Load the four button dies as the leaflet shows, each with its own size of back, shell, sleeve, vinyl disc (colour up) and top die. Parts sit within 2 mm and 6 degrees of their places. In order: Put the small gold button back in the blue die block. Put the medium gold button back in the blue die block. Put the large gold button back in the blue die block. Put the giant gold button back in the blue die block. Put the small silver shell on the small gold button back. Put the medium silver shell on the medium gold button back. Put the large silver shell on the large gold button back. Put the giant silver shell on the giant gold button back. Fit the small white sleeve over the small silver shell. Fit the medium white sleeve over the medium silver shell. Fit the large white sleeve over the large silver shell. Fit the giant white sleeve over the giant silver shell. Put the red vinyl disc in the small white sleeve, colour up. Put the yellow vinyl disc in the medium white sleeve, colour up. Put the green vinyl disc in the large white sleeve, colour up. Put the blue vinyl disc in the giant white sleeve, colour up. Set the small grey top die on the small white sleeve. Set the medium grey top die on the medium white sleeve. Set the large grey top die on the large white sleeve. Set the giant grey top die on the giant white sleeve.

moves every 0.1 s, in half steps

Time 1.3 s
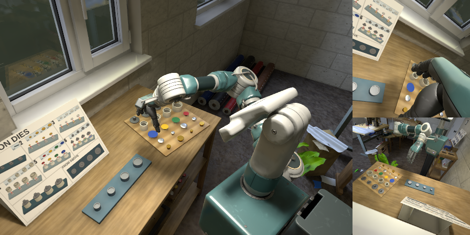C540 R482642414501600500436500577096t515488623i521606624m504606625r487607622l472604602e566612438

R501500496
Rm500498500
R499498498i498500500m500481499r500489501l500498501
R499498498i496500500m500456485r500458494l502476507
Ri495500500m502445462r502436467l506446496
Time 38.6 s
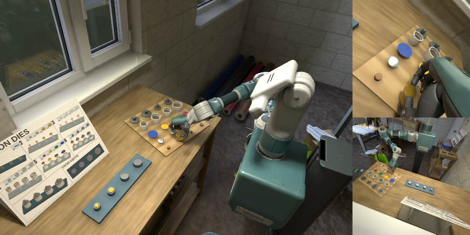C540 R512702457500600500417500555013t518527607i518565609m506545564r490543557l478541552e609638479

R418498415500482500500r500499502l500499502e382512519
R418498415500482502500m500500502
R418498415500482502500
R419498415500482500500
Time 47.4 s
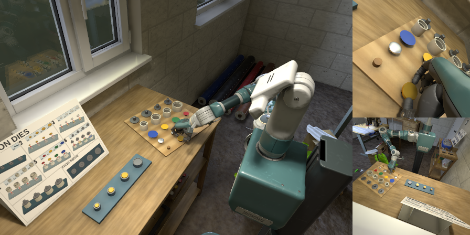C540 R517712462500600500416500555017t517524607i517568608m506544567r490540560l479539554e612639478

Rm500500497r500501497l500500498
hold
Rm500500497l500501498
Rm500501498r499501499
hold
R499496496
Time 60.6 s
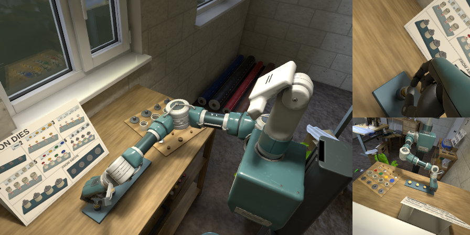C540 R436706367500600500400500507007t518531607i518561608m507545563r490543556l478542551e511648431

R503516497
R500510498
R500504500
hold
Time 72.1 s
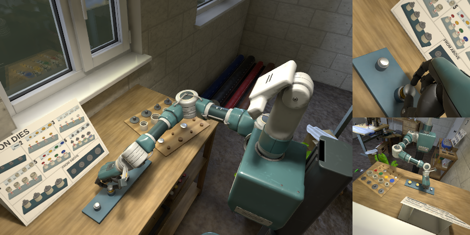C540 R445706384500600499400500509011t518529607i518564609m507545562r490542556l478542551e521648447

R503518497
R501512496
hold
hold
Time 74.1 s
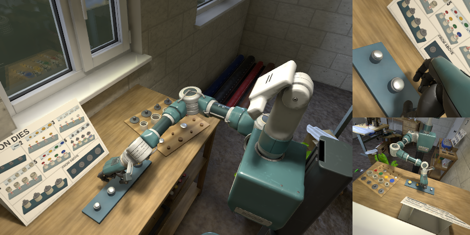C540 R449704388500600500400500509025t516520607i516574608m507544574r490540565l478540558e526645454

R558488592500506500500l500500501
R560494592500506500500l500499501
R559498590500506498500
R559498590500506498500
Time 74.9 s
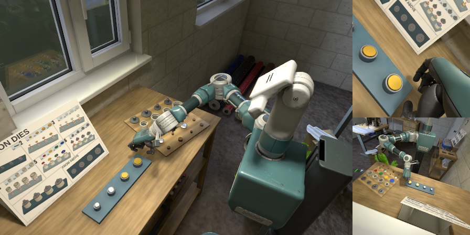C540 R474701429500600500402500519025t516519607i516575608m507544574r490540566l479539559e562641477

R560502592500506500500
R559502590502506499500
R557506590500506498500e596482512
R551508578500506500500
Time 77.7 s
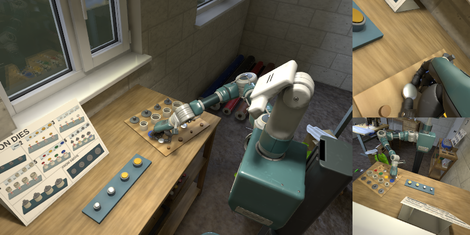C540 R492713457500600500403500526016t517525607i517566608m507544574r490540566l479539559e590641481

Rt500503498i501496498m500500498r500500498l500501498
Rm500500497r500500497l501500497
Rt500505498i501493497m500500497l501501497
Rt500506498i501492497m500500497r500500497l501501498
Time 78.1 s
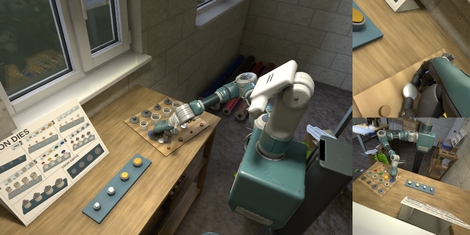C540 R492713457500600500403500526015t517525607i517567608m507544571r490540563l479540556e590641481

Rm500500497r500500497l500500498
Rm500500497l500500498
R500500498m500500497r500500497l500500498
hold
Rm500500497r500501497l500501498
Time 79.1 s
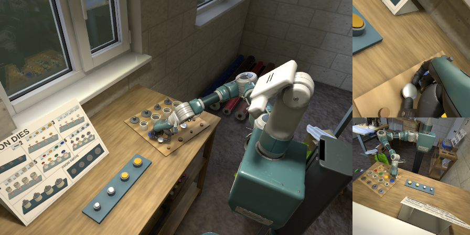C540 R492710457500600500403500526016t517525607i517566608m507544564r490541557l478541551e589640481

R452452425r500502499
R440468406500498500500e407498494
R437480403e398498488
R437490401500498500500
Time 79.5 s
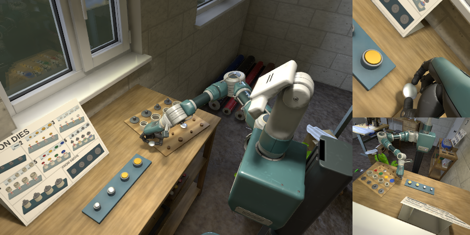C540 R481702439500600500403500525016t517525607i517566608m507545563r490543556l478542551e572640480

R438494399500498500500
R438498399500496500500
R438500399
R437500401
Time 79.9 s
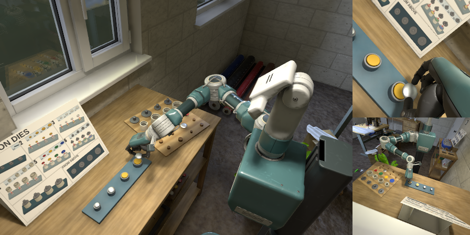C540 R469701422501600500403501523016t517525607i517566608m507545563r490543556l478542550e550642472

R441500404498498501500
R450500418
R463502438
R480502464
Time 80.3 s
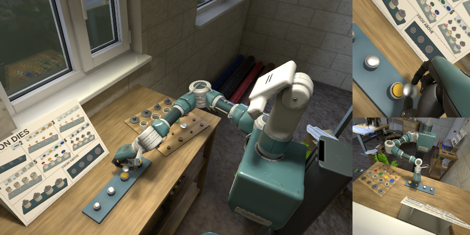C540 R457702403501600500402501522016t517525607i517566608m507545563r490543556l478542550e534644462

hold
hold
hold
R501514496
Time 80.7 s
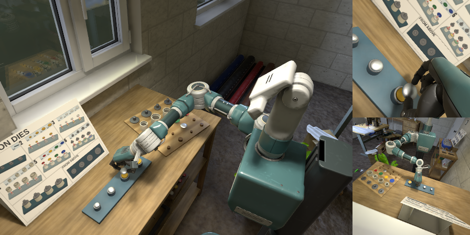C540 R456702402500600499403500522016t517525607i517566608m507545563r490543556l478542550e533645461

R503528497
R503532497
R502524499
R500516498
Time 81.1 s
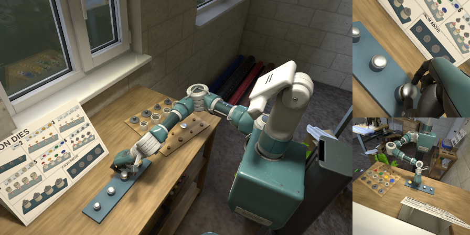C540 R456707402500600499402500522016t517525607i517566608m507545563r490543556l478542550e533647460

R500510498
hold
hold
hold
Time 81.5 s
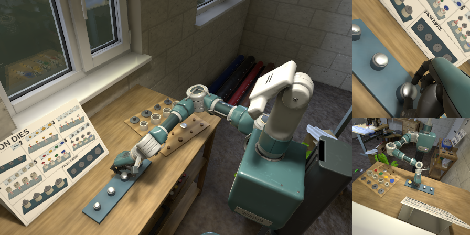C540 R456709402500600499402500522016t517525607i517566608m507545563r490543556l478542550e533648460

Rt500503499i500496499
R500498498t499500500i500499500
Rt500499500i500501500
Rt500498500i500502500
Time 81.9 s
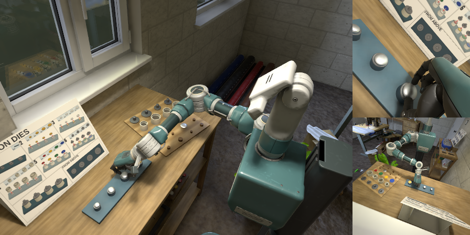C540 R456708402500600499402500522016t517525607i517566608m507545563r490543556l478542550e533648460

Rt500497500i500503500
Rt499494500i499507500m500499505r500499502l500499501
Rt500496499i499506499m500500506r500498506l501498505
Rm500500506r500499505l500498504
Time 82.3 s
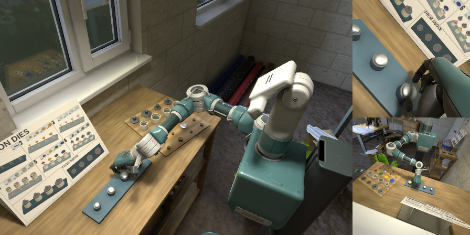C540 R456708402500600499403500522024t516519607i516573608m507544567r490542558l478541552e533648460

R502496499m500500506r500499503l501499506
R507482506t500497500i500503500m500499505r500498504
R516468518502502500500l501499504
R535466543502508500500r500499503l500500502
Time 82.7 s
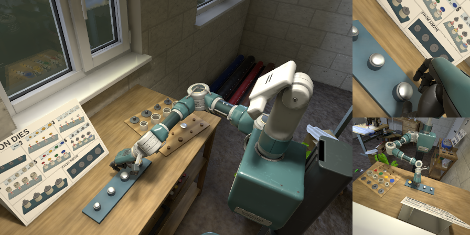C540 R457706403500600500403500522027t517518606i516575607m507544573r490540563l479539558e534646462

R554474566500514498500r500500502
R565484579500522498500m500500501l500500501
R568490584500530500500r500501501
R567494582500536500500r500501501
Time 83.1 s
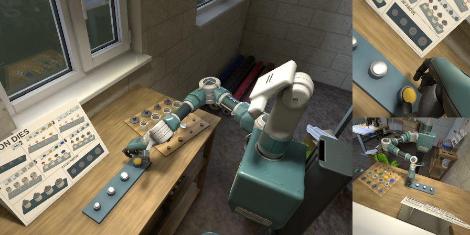C540 R469701419500600500407500537029t516517607i516577607m507543574r490540565l479539560e548644471

R566496584500540498500
R566498584500540498500e573486530
R566500584502540499500e576486528
R566498584502540500500
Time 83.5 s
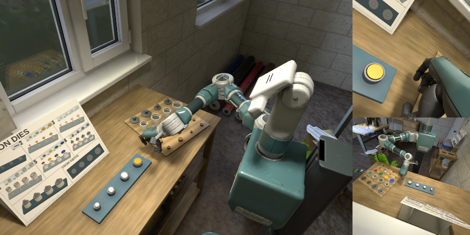C540 R483701436500600500421500561029t516517607i516577607m507543574r490540566l479539560e563642478

R566498584502540499500
R568498584500538498500
R566498584500538498500
R568500584500540500500
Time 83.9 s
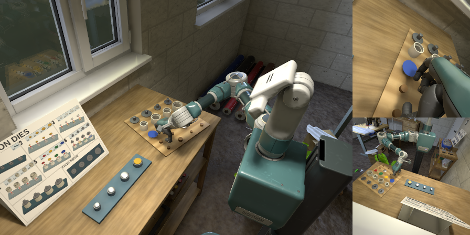C540 R497701454500600500440500580029t516517607i516577607m507543574r490540566l479539560e579641481

R566500584502540500500
R568500584502540499500
R566500584502538499500
R567502582500534498500
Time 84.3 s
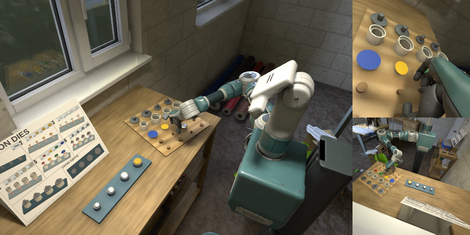C540 R510701472500600500465500594029t516517607i516577607m507543574r490540566l479539560e594639481

R563506579500530500500
R553510564502522500500
R539514544502514500500
R521510524
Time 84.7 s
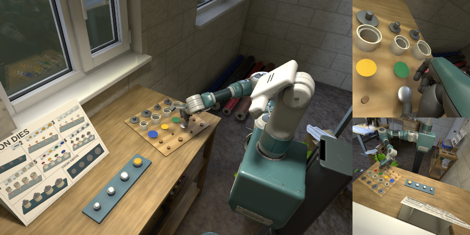C540 R521703485500600500481500598029t516517607i516577607m507543574r490540566l479539560e605638479

hold
hold
hold
hold
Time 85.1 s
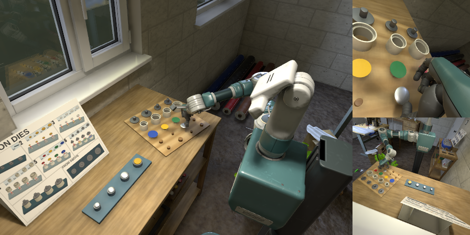C540 R522704486500600500482500598029t516517607i516577607m507543574r490540566l479539560e606638479

hold
R499498496
R499496496
hold
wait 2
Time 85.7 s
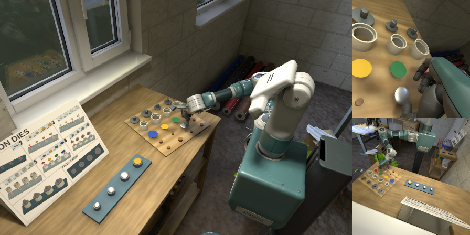C540 R522704486500600500482500598029t516517607i516577607m507543574r490540566l479539560e606638479

R502516499
R507532497
R507540497
R505534497498502500500
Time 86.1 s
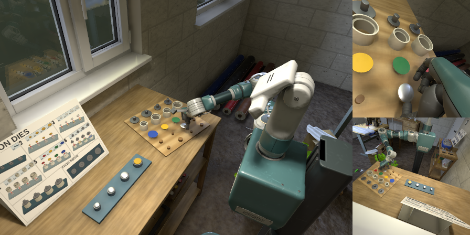C540 R523709486500600500482500598029t516517607i516577607m507543574r490540566l479539560e606639479

R502526499
R500518498500500500500
hold
R501502496
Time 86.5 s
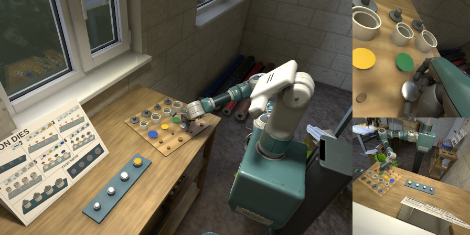C540 R523713486500600500482500598029t516517607i516577607m507543574r490540566l479539560e605640479

hold
Rt500505500i500495500
hold
R500500498i500495500
Rt501503500i501495500
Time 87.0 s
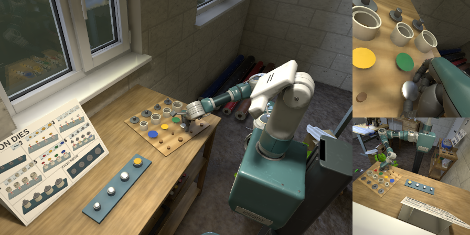C540 R523713486500600500482500598022t516521607i517572608m507543574r490540566l479539560e605640479

Ri501495500
Rt500499500i500499500
Rt499500499i500499499m500500499r500500499l500500499
Rt499502499i500497499m500500497r500500497l500500498
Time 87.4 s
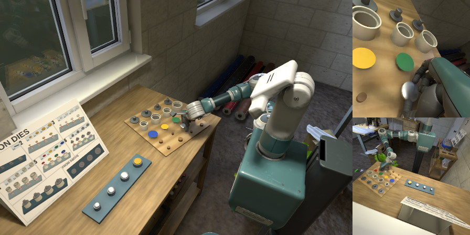C540 R523713486500600500482500598021t517521607i517570608m507543574r490540566l479539560e605640479

Rl501500497
Rt501504499i501496499m500500497r500500497
Rt501504499i501495499m500500497r500500497l501501497
Rt501505498i501494498m500500497r500500497
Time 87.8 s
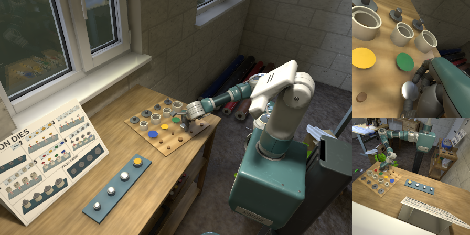C540 R523713486500600500482500598020t517522607i517570608m507543570r490540562l479539556e605640479

Ri501493498m500500497r500500497l500500498
Rt500506498i501492498m500500497r500500497l500500498
hold
Rm500500497r500501498l500501498
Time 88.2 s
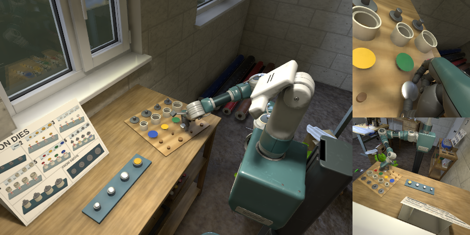C540 R523713486500600500482500598020t517522607i517570608m507544567r490540559l479540554e605640479

hold
hold
R499482496m500501498r499501499l500501499
R493462488500498500500
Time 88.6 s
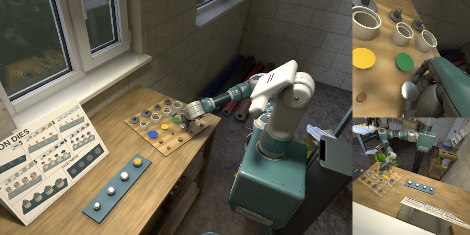C540 R523712486500600500482500598020t517522607i517569608m507544564r490541557l478541552e605640479

R475452467500490500500
R455456446500482500500m500501499r500501499l500501499e465490508
R442466431500474500500
R438476426500466500500
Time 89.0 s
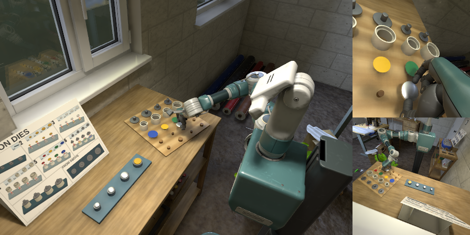C540 R515704477500600500471500596020t517522607i517569608m507545563r490542556l478542551e599639480

R437486421500462500500
R437492421500460502500
R437496419500460502500
R437498419500458500500
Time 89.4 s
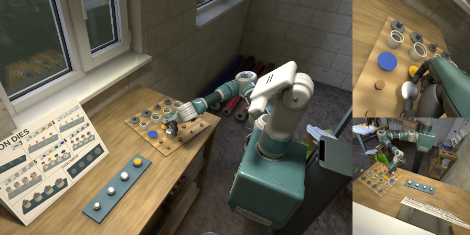C540 R502702462500600500446500584020t517522607i517569608m507545562r490542556l478542551e587640481

R437498421500458500500
R437498421500460500500
R437498421500460502500
R437498421500460502500
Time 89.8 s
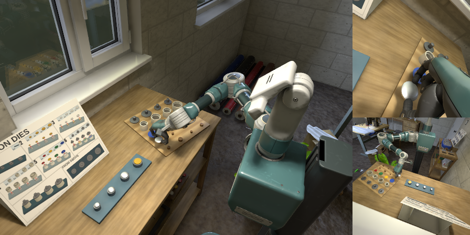C540 R489702446501600500424500565020t517522607i517569608m507545562r490542556l478542551e573642480

R438498422498460501500
R438498422498460501500e436496483
R438500424500462502500e437498481
R441500426500466500500
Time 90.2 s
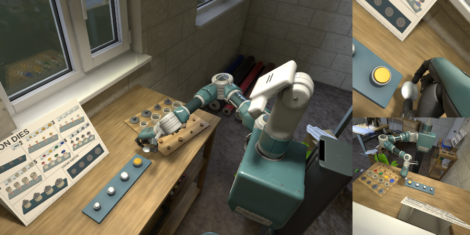C540 R476702431500600500409500541020t517522607i517569608m507545562r490542556l478542551e559642476

R453500439500476500500
R464498454500486502500
R481498475500494502500
hold
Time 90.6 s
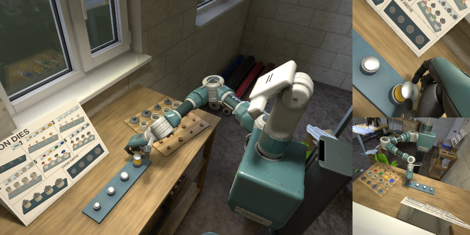C540 R468702421500600500405500530020t517522607i517569608m507545562r490542556l478542551e550642472

hold
hold
R501500496
hold
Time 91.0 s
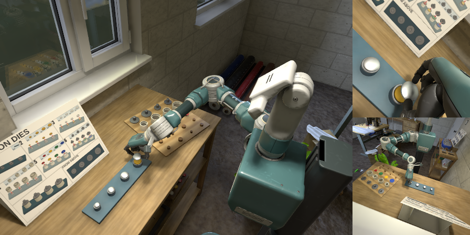C540 R468702421500600500405500530020t517522607i517569608m507545562r490542556l478542551e550642472

hold
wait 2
R501516496
R501530496
R501534496
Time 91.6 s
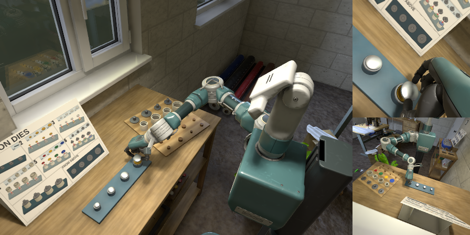C540 R468705421500600500405500530020t517522607i517569608m507545562r490542556l478542551e550644472

R500524498
R503516497
R503510497
hold
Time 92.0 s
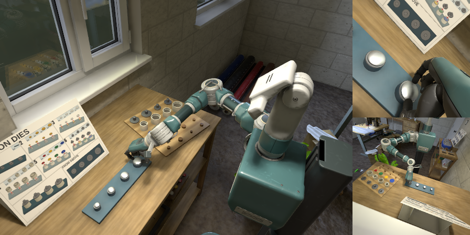C540 R468709421500600500405500530020t517522607i517569608m507545562r490542556l478542551e550646472

R500502498
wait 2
R500500498t500504499i501494498
R500498500t500501499i500498499
Rt500499500i500501500
